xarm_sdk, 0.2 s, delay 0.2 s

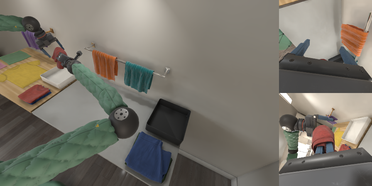R 792 101 524, 34 94 -8, 61 -29 -74, 6. L 837 228 492, 29 -19 -94, 82 -45 34, 100. Base. Camera 288 -693 1011, 66 26 -70, 45 -89 9
right.set_servo_cartesian([792.2, 100.6, 524.2, -96.4, -41.9, -15.7])
right.set_gripper_position(50)
left.set_servo_cartesian([836.9, 227.9, 491.6, 160.0, 1.6, 60.8])
left.set_gripper_position(774)
base.move(0.0, 0.0, 0.0)

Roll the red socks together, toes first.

right.set_servo_cartesian([792.7, 100.6, 523.8, -96.4, -41.6, -15.7])
right.set_gripper_position(30)
left.set_servo_cartesian([832.5, 224.0, 497.3, 174.8, 4.1, 67.5])
left.set_gripper_position(805)
